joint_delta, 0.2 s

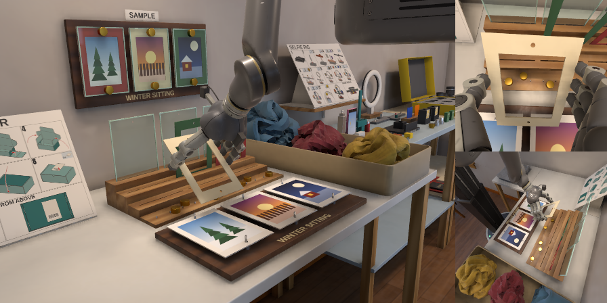R joints 34 66 23 132 30 -70 83, 549 -96 151, 66 -19 -73, -28 -96 0, 136, tips 0 -81 176, 30 78 178, 0 78 178, -30 78 178. Torso joints 984. Camera 16 666 401, 50 -83 -25, -86 -51 -3

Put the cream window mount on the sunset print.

R500463480505495648438485t500508501i500496501m500496501r500497501
